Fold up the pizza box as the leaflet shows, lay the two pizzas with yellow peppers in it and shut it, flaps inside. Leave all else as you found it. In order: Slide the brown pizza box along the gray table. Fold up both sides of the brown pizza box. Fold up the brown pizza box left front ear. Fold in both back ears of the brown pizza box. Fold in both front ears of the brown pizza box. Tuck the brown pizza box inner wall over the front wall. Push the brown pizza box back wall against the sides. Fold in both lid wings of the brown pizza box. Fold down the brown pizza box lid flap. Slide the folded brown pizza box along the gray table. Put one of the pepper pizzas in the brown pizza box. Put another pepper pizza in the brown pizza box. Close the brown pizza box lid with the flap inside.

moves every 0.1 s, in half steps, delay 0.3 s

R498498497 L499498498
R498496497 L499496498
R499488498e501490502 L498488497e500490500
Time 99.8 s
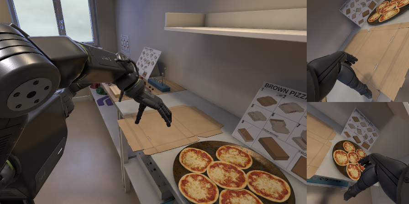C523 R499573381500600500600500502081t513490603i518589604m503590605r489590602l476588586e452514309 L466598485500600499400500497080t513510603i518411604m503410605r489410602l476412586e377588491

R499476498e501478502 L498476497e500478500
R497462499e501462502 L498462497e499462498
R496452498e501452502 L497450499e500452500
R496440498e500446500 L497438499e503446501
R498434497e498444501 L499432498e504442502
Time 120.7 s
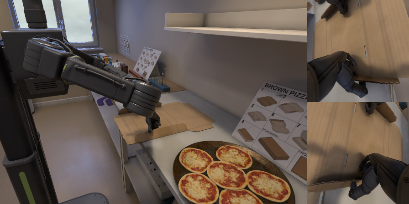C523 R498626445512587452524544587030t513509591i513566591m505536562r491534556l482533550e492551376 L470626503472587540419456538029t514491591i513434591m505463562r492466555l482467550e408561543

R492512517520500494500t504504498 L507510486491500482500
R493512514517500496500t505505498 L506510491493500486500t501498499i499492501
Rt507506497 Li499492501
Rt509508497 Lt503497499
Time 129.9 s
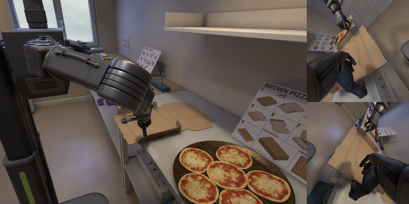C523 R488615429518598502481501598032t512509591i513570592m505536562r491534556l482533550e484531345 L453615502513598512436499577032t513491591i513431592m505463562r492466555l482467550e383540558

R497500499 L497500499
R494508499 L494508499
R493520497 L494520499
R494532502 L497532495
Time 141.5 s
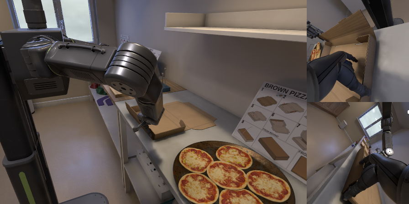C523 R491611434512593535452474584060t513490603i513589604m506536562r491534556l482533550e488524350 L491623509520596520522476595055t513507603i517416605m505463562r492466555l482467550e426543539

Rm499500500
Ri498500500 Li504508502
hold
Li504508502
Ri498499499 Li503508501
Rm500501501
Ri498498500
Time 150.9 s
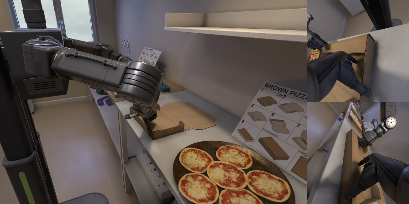C523 R495617450520597511500488599057t513489603i513581606m505536562r491534556l482533550e494532364 L490623509519596521522475594056t512509603i513417605m505463562r492466555l482467550e426543539

R506518501466498520500e506440607 L494528509512482499500t502501500
R506516501472498519500e500470577 L496526508512486499500t502502500
R503518501472496519500i503495501e500500548 Lt502502500
R498520501469494525500t498501500i503494502e502534525 L497526507510494501500i503503501
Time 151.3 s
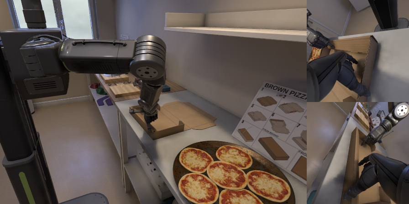C523 R495619450507600496497504600058t513489603i513583605m505536562r491534556l482533550e497520379 L489623509517596522512476596054t510508603i513419606m505463562r492466555l482467550e424542541

R491516501474486529500t496501500i502493502e503568486 Le504504495
R488510501486478533500i502493502 Li503500500
R488504496500470533500t495502501i502493502
R488498496508466531500t495503501 Li503499500
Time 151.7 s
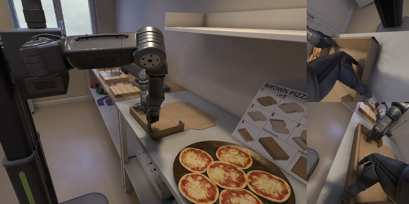C523 R495621450495597478494522597059t516488603i514583605m505536562r491534556l482533550e497521388 L488623509516596524506475597055t512510603i512423606m505463562r492466555l482467550e424542541

R488496496513466523500t493504501 Li503498500
R486496497513466516500t492505501i505496501 L498526508i503498501
R485498496511468509500t490505501i507497501
R485498496507470507500t488505501i508498501 Li503498500
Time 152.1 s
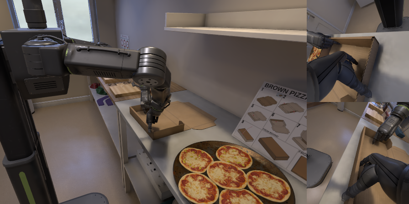C523 R494621450481595475476520595059t518487603i510581606m505536562r491534556l482533550e497533381 L488623509515596524505475597054t512510603i513423606m505463562r492466555l482467550e423541542

R486498497506474506500t486505500i509499501
R486498497503474505500t483504500 Li503497499
R486500497t480504500i510499501 Li502497499
R486500497501480504500i511499501
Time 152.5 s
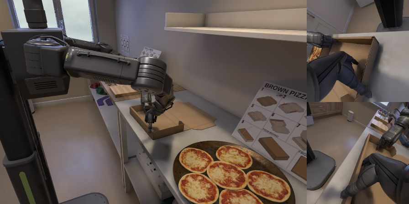C523 R493621450481595477463515592057t522489603i509580605m505536562r491534556l482533550e496535380 L488623510515596524506475597055t513510603i513422607m505463562r492466555l482467550e423541542

R487504499493484500500t476501499i512498501
R486510500483486497500t474501498i513498501
R486514500476490492500t472500498e505482554 Li501499501
R487518499472492490500t472500497i514496502
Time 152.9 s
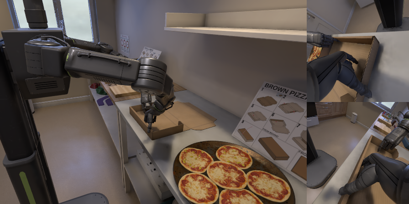C523 R493621450482595476458515590055t527492603i509582605m505536562r491534556l482533550e496535381 L489623509515596524506475597056t513510603i514421605m505463562r492466555l482467550e423541542

R489520498471492493500t471500496i515495502 Li500499501
R492520498475492495500t472501496i515494503
R492516498481490496500i516491503e498506533
R493514497t475503496
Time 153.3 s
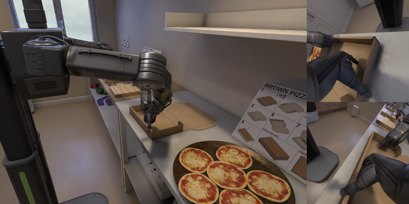C523 R492621449487594468462525589056t523491603i509584604m505536562r491534556l482533550e497532386 L488623509515596524506475597055t513510603i514422606m505463562r492466555l482467550e423542542

Rt476504497i517490503 Li501498499
R495516496489486502500t477505497 Li501497499
Rt477506498i517490503 Li501496499
Rt479506498
